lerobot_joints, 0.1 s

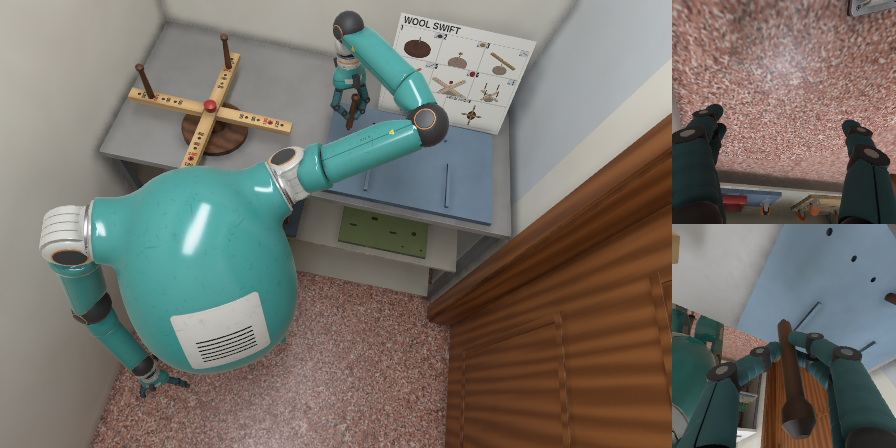R joints 89 132 -49 120 -56 108 -76, 266 -456 996, -28 -6 -96, 12 -99 3, 6, tips 0 -11 144, 12 13 146, -12 12 146. L joints 23 21 -126 38 -20 -17 -131, -166 299 233, -27 -2 -96, -18 -98 7, 126, tips 0 75 145, 12 -74 147, -12 -74 147. Torso joints 353. Base. Camera -404 -72 1873, 37 -24 -90, -33 -94 11
{"right_j1.pos": 89.5, "right_j2.pos": 132.2, "right_j3.pos": -48.6, "right_j4.pos": 120.4, "right_j5.pos": -55.8, "right_j6.pos": 108.1, "right_j7.pos": -76.1, "right_grip.pos": 5, "right_thumb_x.pos": 0.0, "right_thumb_y.pos": -10.7, "right_thumb_z.pos": 143.8, "right_index_x.pos": 11.5, "right_index_y.pos": 12.8, "right_index_z.pos": 145.9, "right_middle_x.pos": -11.5, "right_middle_y.pos": 12.2, "right_middle_z.pos": 145.8, "left_j1.pos": 23.3, "left_j2.pos": 20.9, "left_j3.pos": -126.2, "left_j4.pos": 38.1, "left_j5.pos": -19.9, "left_j6.pos": -16.7, "left_j7.pos": -131.4, "left_grip.pos": 100, "left_thumb_x.pos": 0.0, "left_thumb_y.pos": 75.1, "left_thumb_z.pos": 145.5, "left_index_x.pos": 11.5, "left_index_y.pos": -74.0, "left_index_z.pos": 146.6, "left_middle_x.pos": -11.5, "left_middle_y.pos": -74.0, "left_middle_z.pos": 146.6, "t1.pos": 353.2, "forward.pos": 0.0, "left.pos": 0.0, "turn_left.pos": 0.0}

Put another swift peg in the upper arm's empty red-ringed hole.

{"right_j1.pos": 88.9, "right_j2.pos": 129.6, "right_j3.pos": -41.9, "right_j4.pos": 125.9, "right_j5.pos": -48.8, "right_j6.pos": 107.2, "right_j7.pos": -59.7, "right_grip.pos": 0, "right_thumb_x.pos": 0.0, "right_thumb_y.pos": 5.6, "right_thumb_z.pos": 136.4, "right_index_x.pos": 11.5, "right_index_y.pos": -3.1, "right_index_z.pos": 139.0, "right_middle_x.pos": -11.5, "right_middle_y.pos": -2.6, "right_middle_z.pos": 139.6, "left_j1.pos": 23.2, "left_j2.pos": 20.8, "left_j3.pos": -126.2, "left_j4.pos": 37.8, "left_j5.pos": -20.0, "left_j6.pos": -16.5, "left_j7.pos": -131.4, "left_grip.pos": 100, "left_thumb_x.pos": 0.0, "left_thumb_y.pos": 75.1, "left_thumb_z.pos": 145.4, "left_index_x.pos": 11.5, "left_index_y.pos": -74.0, "left_index_z.pos": 146.6, "left_middle_x.pos": -11.5, "left_middle_y.pos": -74.0, "left_middle_z.pos": 146.6, "t1.pos": 353.6, "forward.pos": 0.0, "left.pos": -0.1, "turn_left.pos": 0.0}
